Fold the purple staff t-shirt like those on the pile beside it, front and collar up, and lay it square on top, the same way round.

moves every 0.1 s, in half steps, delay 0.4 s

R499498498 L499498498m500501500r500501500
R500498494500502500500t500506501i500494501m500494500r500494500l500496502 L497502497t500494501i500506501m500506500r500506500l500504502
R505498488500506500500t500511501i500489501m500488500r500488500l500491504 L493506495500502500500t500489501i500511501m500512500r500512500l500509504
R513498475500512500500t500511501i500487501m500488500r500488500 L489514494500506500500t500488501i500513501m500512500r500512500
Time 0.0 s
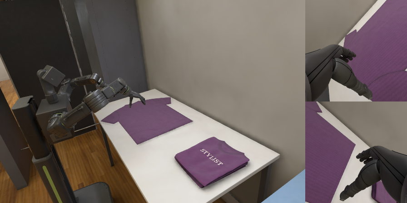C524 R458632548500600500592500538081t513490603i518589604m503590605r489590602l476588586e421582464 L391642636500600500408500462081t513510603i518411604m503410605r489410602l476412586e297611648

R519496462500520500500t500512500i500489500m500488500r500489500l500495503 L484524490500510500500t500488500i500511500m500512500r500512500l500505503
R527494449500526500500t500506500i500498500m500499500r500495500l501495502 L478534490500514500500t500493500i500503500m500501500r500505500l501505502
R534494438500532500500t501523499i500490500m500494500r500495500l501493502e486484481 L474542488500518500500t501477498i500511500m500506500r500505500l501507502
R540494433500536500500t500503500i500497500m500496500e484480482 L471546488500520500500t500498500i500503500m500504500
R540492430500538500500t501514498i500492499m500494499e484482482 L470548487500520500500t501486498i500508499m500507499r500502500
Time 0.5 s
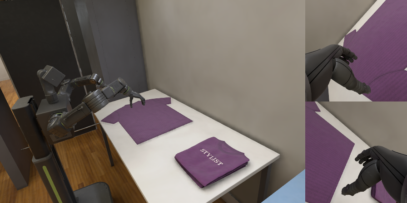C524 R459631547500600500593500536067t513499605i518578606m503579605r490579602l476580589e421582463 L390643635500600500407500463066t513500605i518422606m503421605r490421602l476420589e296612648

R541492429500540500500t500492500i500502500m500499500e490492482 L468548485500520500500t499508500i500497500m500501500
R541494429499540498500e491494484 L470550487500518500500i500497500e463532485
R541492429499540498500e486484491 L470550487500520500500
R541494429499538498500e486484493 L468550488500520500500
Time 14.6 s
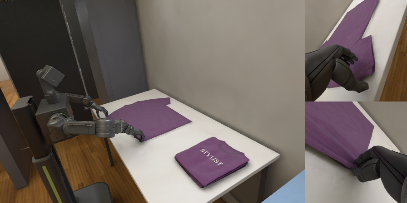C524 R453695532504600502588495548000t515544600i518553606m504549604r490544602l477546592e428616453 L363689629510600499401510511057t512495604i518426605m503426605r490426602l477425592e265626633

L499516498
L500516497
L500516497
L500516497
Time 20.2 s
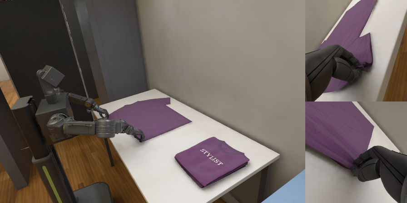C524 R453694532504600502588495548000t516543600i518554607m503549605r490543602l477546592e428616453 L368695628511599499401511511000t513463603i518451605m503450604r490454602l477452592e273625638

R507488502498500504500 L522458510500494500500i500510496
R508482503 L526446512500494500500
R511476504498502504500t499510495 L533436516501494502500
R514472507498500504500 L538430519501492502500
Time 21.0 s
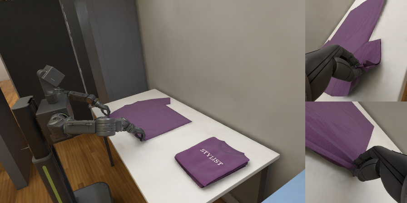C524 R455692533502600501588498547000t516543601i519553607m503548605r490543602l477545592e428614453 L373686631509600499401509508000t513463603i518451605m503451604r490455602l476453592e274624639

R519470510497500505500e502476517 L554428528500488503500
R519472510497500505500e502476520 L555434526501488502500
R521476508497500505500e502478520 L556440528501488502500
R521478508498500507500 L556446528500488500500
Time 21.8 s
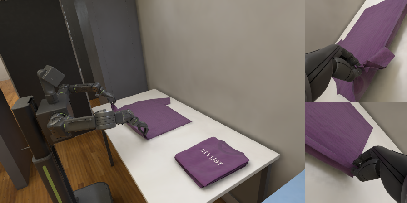C524 R462683536495600497588506547000t516542601i519553607m503548605r490543602l477545592e428607458 L390663640507600500400507494000t513463603i518451605m503451604r490455602l476453592e288621646

R518490508497500505500 L552478526501488502500
R517492507497500505500 L547482523501490502500e551480506
R512494505498500504500 L536490519500492500500e541482504
R508496503 L525492513500494500500
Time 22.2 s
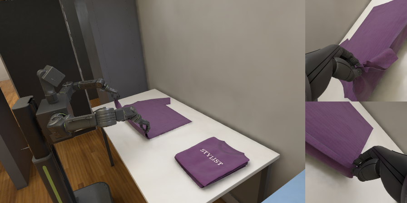C524 R465679538491599495588510547000t516542601i519553607m503548605r490543602l477545592e429605461 L400656646506600500401506487000t513463603i518451605m503451604r490455602l476453592e300617649

L515496508
R500498500
hold
L500498497
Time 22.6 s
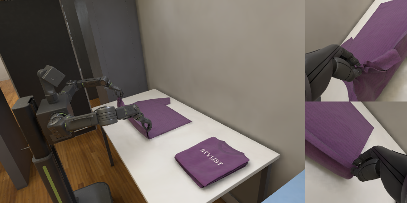C524 R468679540489599494587513547000t516542601i519553607m503548605r490543602l477545592e429605463 L407654649505600500402505482000t513463603i518451605m503451604r490455602l476453592e306615650

hold
hold
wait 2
R502500499498500501500 L503498500500498500500
R503500500 L508498503500496500500
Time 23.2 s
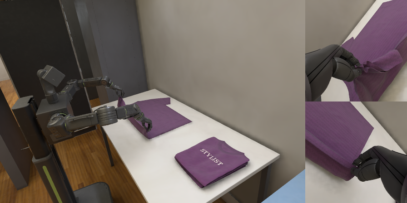C524 R468678540489599494587513547000t516542601i519553607m503548605r490543602l477545592e429605464 L408654650505600500402505481000t513463603i518451605m503451604r490455602l476453592e308614650

R508500503500500503500 L519500510501494502500
R512500505500500503500 L529502515501492502500
R519500507498500504500 L541506520501492502500
R521502508498500504500 L548512524500490500500
R525504510498500504500 L552518526500488500500
R523506511498500504500 L554522528500488503500
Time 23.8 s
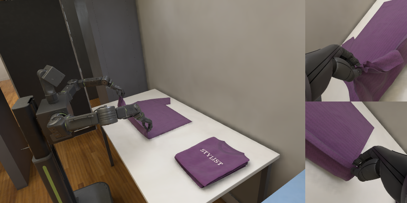C524 R469678540488599493587514547000t516542601i519553607m503548605r490543602l477545592e430605465 L410654651505600500402505480000t513463603i518451605m503451604r490455602l476453592e310614651

R523508511498500504500 L555528529500488503500
R523510511498500504500 L556534528501488502500
R525512510498500504500 L556540528501488502500e567502489
R525516510497500505500 L556546528501488502500e570508486
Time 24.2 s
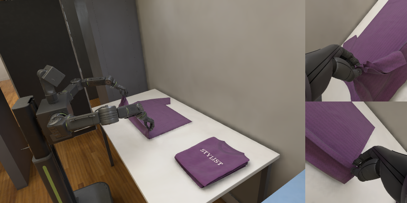C524 R472679542485599492587517547000t516542601i519553607m503548605r490543602l477545592e430606468 L417656655504600500403504475000t513463603i518451605m503451604r490455602l476453592e317613651

R525516510 L555552529501486502500e573512483
R525518510497500505500 L555558529500486500500e574520481
R523518511 L554562528500488500500e575522476
R523520511498500504500 L552564526500488500500e578528474
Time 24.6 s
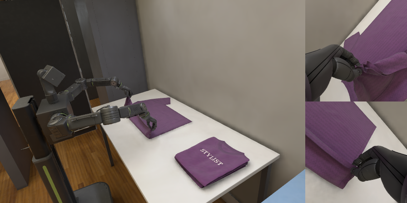C524 R476681544483598491586520546000t516542601i519553607m503548605r490543602l477545592e431609472 L426661660502600500405502468000t513463603i518451605m503451604r490455602l476453592e328613650

R522520510498500504500 L548566524501488502500
R521520508498500504500 L547564523503490500500
R517520507 L540562521503490500500
R514518507498500501500 L536558519501492502500
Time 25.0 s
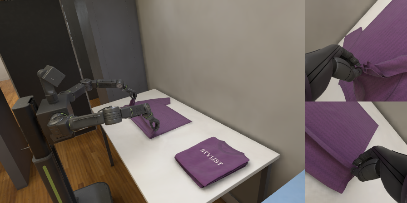C524 R481684546479597489586523546000t516542601i519553607m503548605r490543602l477545592e432613479 L437672666501600499408501461000t513463603i518451605m503451604r490455602l476453592e342617646

R512514505498500501500 L529550515500492500500
R510512505 L525542510500494500500
R505510503 L517532507
R503506500 L511520504
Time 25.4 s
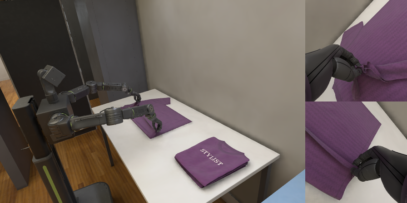C524 R484687548477597488585526546000t516542601i519553607m503548605r490543602l477545592e432616483 L444681669500600500410500456000t513463603i518451605m503451604r490455602l476453592e351621642

R502502499500500500500 L504510502
L500502500502498499500
hold
hold
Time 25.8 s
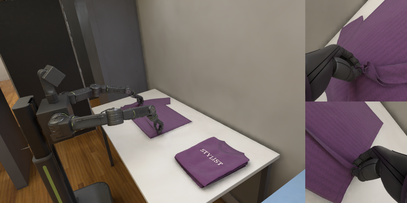C524 R486690549476596487585527546000t516542601i519553607m503548605r490543602l477545592e431619487 L448689672500600499412499453000t513463603i518451605m503451604r490455602l476453592e359627637

hold
hold
hold
hold
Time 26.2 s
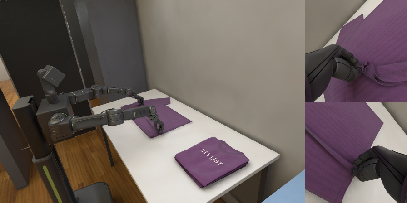C524 R487690549476596487585527546000t516542601i519553607m503548605r490543602l477545592e431620487 L449690673500600500412500452000t513463603i518451605m503451604r490455602l476453592e360628635

L496496495
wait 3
L496500495
R497500497t498505498i498486496m500497499r500502500l500502500 L496502495t501491496i499507498m501502499r500498500l500499500
R499502498502500499500t497491502i498496498m500503500r500508500l499508500 L497504497t500504500i499499499m500497500r500492501l500493500
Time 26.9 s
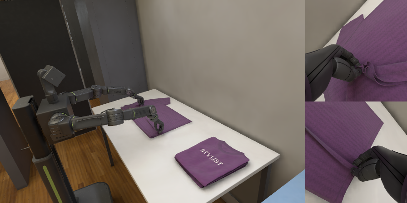C524 R487690549476596487585527546000t516542601i519553607m503548605r490543602l477545592e431620488 L449690672500600500412500452000t513463603i518451605m503451604r490455602l476453592e360628636

R499504498503500495500t497487503i499496498m500502500r500507500l499507500 L499502498t500509502i500498501m500497501r500493500
R500504500506500489500t497481503i499503498m500508500r500510500l499510500 L502502499t500516502i500491501m500492501r500491500l500490500
R500502500507500486500t498488502i500502499m500503500r500503500l500503500 L502500499t500510502i500495501m500497501r500497500l501496500
R500500500507500486500t499490500i500507500m500506500r500506500l501507500 L503498497502500499500t500510500i500493500m500494500r500493500l501493500
R502500499506500489500t500497500i500503500m500502500r500503500l501503500 L506498498502500496500t500502500i500499500m500499500r500498500l500498500
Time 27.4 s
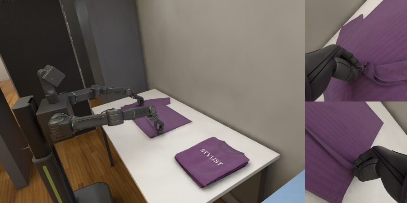C524 R487690549476596487585527546000t515541601i518553607m503548605r490546602l477547592e431620487 L449691672500600500412500452001t513464603i517451605m503450604r490452602l476451592e360628636

R506500500506500489500t500494500i500507500m500507500r500508500l501508500 L511498498506500492500t500506500i500494500m500494500r500493500l500494500
R510500505506500489500t500498500i500503500m500503500r500503500l500503500 L516498497508500488500t500501500i500499500m500498500r500498500l500498500
R515500508507500486500t500494500i500506500m500506500r500506500l500507500 L521496497510500484500t500505500i500494500m500494500r500494500l500494500
R519500510508500485500r500504500 L521496497508500482500t500504500i500496500l500496500
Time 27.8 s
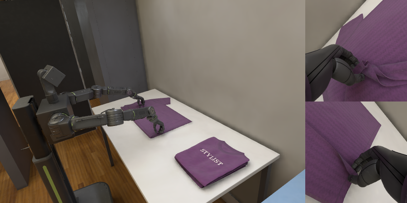C524 R487691549482598490586520546018t512523604i518554605m503554605r490554602l476556592e432619485 L450691673500600500412500452021t513477605i517444606m503444605r490445602l477442592e361629635

R522500510510500484500 L524496497510500481500
R525498513510500484500 L526496499510500481500
R530492516510500484500 L528494499511500482500
R534486518510500484500 L528490499511500482500
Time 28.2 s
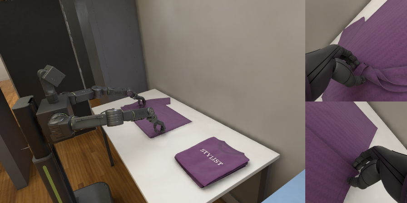C524 R489691550488599494587513547029t512519604i518560605m503560605r490560602l477562592e432619484 L453691673506600504412507452029t512481604i518440606m503439605r490439602l477437592e361630634

R533478516508500485500 L527486500511500482500
R528474513505500488500t500498500i500502500m500502500r500502500l500502500 L523482499510500481500t500502500i500498500m500498500r500498500l500498500
R519466510505500490500 L514476498508500485500
R514462507t500497500i500503500m500503500r500502500 L506472498506500489500
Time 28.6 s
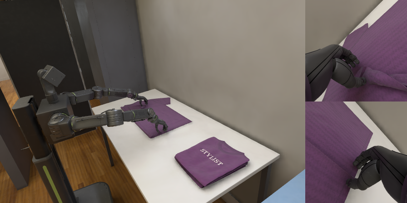C524 R494691553497600499588503547035t512515604i518563605m503563605r490564602l477566592e431620485 L458691673516598509414518453036t512485604i518436606m503436605r490436602l477434592e363631633

R510458505t500496500i500504500m500504500r500503500l500503500 L502462499t500504500i500497500m500497500r500497500l500497500
R508454503502500499500t501497500i500503500m500502500l500502500 L499456498502500496500t500502500i500498500m500498500r500498500l500498500e495474507
R505450503502500496500t501496500i500504500m500504500r500505500l500504500 L497446497502500496500t500505500i500495500m500496500r500495500l500496500
R504448502i500502500m500502500r500503500l500502500 L497442497t500502500i500498500m500498500r500498500l500498500
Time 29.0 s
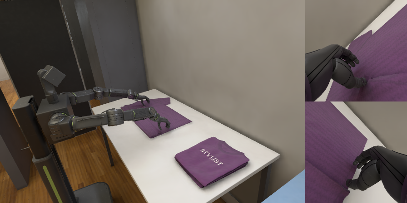C524 R499688556504600502588495548038t512514604i518564605m503565605r490565602l477567592e431620488 L463689674525596514416529454039t512486604i518435606m503435605r490434602l477433592e364632632

R502450499t500495500i500505500m500506500r500506500l501503500 L496440495t500506500i500495500m500494500r500494500l500495500
R500452500502500499500r500504500 L496446495502500499500r500496500
R499462498t500497500l500502500 L496456495
R499472498l500502499 L497468497m500499500l500499500
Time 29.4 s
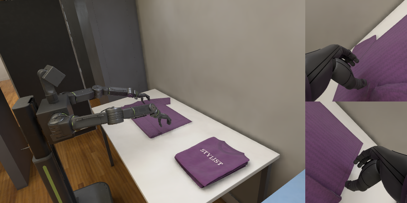C524 R501681557506600503588493547045t513510604i518568605m503568605r490569602l477571592e431618488 L463682674528595516417532455045t512489605i518432606m503432605r490431602l477430592e363628633

R497484497 L497480497
hold
hold
hold
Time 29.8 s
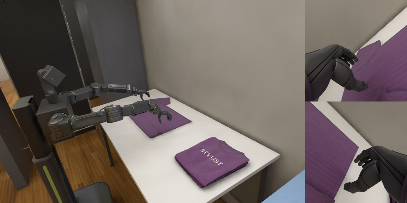C524 R502673557507600504588492547055t513506604i518573605m503574605r489574602l477574592e431614487 L463674674529594516417533455055t512494605i518427606m503426605r489426602l477425592e361623636

hold
L496498495
R496498498 L493498495 B501500500
R493498498 L492498494 B502500499
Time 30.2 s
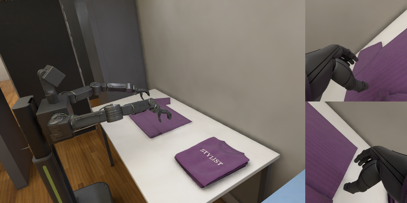C524 R502671557507600504588492547056t513505604i518573605m503574605r489574602l478573592e431613487 L463672675529594516417534455056t512495605i518427606m503426605r489426602l476424591e360622636

R492498497 L489498496 B503500499
R489500496e500492503 L486498496 B504501499
R486500496 L482498495 B505501499
R483498496 L479498494 B506501498
R480498496500498500500 L478498493 B506501498
R481498493 L475498493499498498500 B507501497
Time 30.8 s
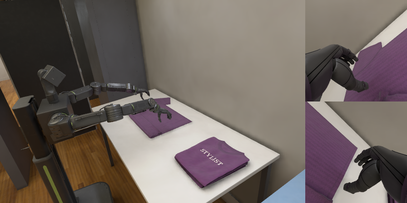C524 R502671557507600504588492547056t513505604i518573605m503574605r489574602l478573592e432612487 L464672674529594516417534455056t512495605i518427606m503426605r489426602l476424591e360622637

R478498496 L472498493 B508501497
R476498494 L469498492e474490515 B510501497
R475500496500498500500 L466500492500498500500 B511502497
R472500495 L464500492 B511502497
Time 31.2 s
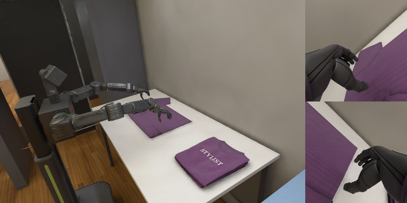C524 R502671557507600504588492547056t513505604i518573605m503574605r489574602l478573592e433611486 L464672675529594516417534455056t512495605i518427606m503426605r489426602l476424591e359621640

R469500495500498500500 L461500492 B511502496
R466496495500498500500 L460496490500498500500 B512501496
R465498494 L458496489 B514501496
R465500494500498500500 L457498490 B514502496
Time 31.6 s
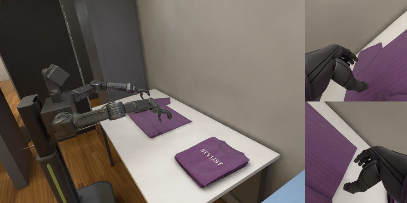C524 R502671557507600504588491547056t513505604i518573605m503574605r489574602l478573592e436609485 L464671674530594516417534455056t512495605i518427606m503426605r489426602l476424591e359620645

R465502494500498500500 L455500491500498500500 B515502495
R461498495500496500500 L452500491 B515502495
R459496493 L450498491500496500500 B516502495
R459498493 L450498488 B516502495
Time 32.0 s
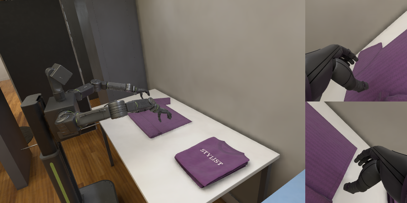C524 R502671557508600504588491547056t513505604i518573605m503574605r489574602l478573592e440606483 L464671674530594516417534455056t512495605i518427606m503426605r489426602l476424591e358620650

R459498493500498500500 L447498488 B516502495
R458500494500498500500 L445498489500498500500 B517503495
R455500491500496500500 L445498489500498500500 B517503494
R455500494 L444498491500496500500e454496511 B518502494
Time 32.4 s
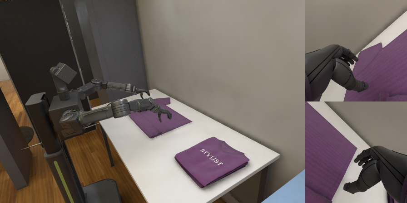C524 R502671557508600504588491547056t513505604i518573605m503574605r489574602l478573592e445605481 L464672675530594516417534455056t512495605i518427606m503426605r489426602l476424591e358620656

R457500493 L444498491 B518502494
R455498491501498502500 L444496488 B518502495
R455500491501496502500 L444500488500498500500 B518503494
R454498493 L441500488500496500500 B518503494
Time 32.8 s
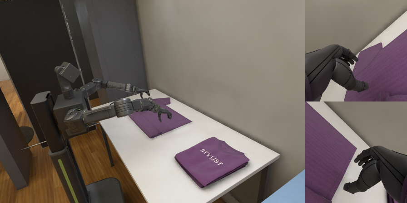C524 R502671557508600504588491547056t513505604i518573605m503574605r489574602l478573592e449603479 L464671674530594516417534455056t512495605i518427606m503426605r489426602l476424591e357621661

R454500493498496501500 L441500488 B518503494
R455500494 L443498489 B518502495
R454500493 L443498489498498501500 B518502495
R455498491500498500500 L444498488 B518502494
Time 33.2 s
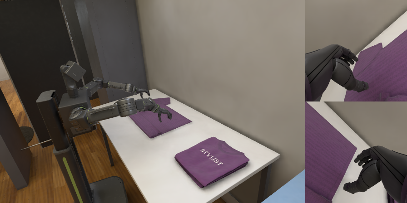C524 R502671557508600505588491547056t513505604i518573605m503574605r489574602l478573592e454602477 L464671674530594516417535455056t512495605i518427606m503426605r489426602l476424591e358620666

R454498493500496500500 L444498488500496500500 B518502494
R455498494 L445498489 B518502494
R457500493500496500500 L445498489 B517503495
R459500493 L447498491501498502500 B517503495
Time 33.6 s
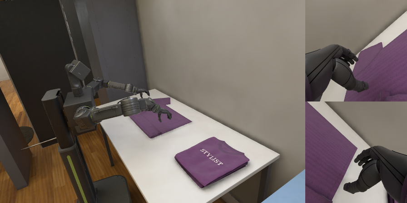C524 R502671557508600504588491547056t513505604i518573605m503574605r489574602l478573592e461601476 L463672675530594516417534455056t512495605i518427606m503426605r489426602l476424591e358621671

R459498493e495490491 L447498491 B516502495
R458498494500498500500 L448498490498496501500 B516502495
R461500492 L451498490 B515502495
R462500493500496500500 L451498490 B515502495
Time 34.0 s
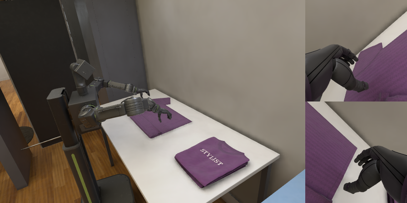C524 R502671557508600504588491547056t513505604i518573605m503574605r489574602l478573592e464601475 L464671674531594516418535455056t512495605i518427606m503426605r489426602l476424591e358621673

R463500495 L455500491500498500500 B514502495
R465498494 L457498490 B514502496
R466498495500498500500 L458498492 B513502496
R469500495 L461498492500498500500 B512502496
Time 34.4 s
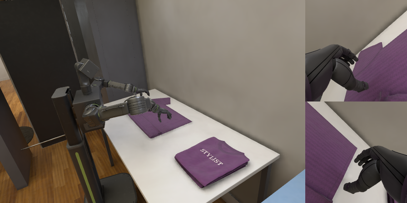C524 R502671557508600504588491547056t513505604i518573605m503574605r489574602l478573592e469600475 L463671674530594516418534455056t512495605i518427606m503426605r489426602l476424591e359622675

R471500494 L462498490 B511502496
R471500494500498500500 L464498492500498500500 B511501497
R473498494 L466498492500498500500 B510501497
R478498496 L471498494e474504491 B509501497
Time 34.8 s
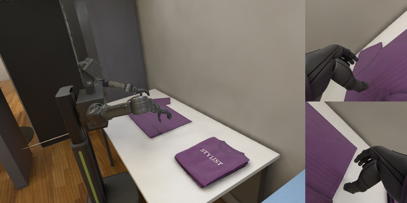C524 R502671557508600504588491547056t513505604i518573605m503574605r489574602l478573592e473600474 L463671675530594516417534455056t512495605i518427606m503426605r489426602l476424591e359622676

R480498496501498502500 L473498494e478508490 B508501497
R479500497 L475498496500498500500 B507501498
R482500497500498500500 L479498494 B506501498
R483500496 L482498495 B505501498
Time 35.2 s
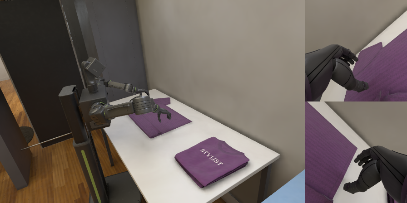C524 R502671557508600504588491547056t513505604i518573605m503574605r489574602l478573592e476600474 L463671674530594516417534455056t512495605i518427606m503426605r489426602l476424591e358621677

R487498498 L485500495 B505501499
R492498497 L488500495
R493498498 L492500497 B502500499
L493498498
